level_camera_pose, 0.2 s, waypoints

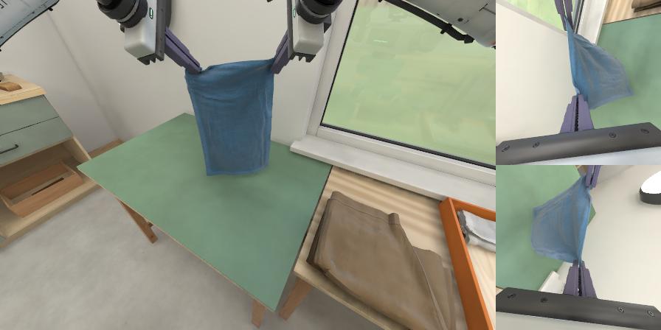R 73 113 517, -21 70 68, -1 -70 71, 3. L -141 113 515, 33 67 67, 0 71 -71, 3. Base. Head 0 41. Camera 529, 0 66 75, 100 0 0
R518528379479570568499430571003 L465528379533567567500571429003 B500500500 E500500

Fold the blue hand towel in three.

R523531384479569569500429571000 L470531384535566566501571429000
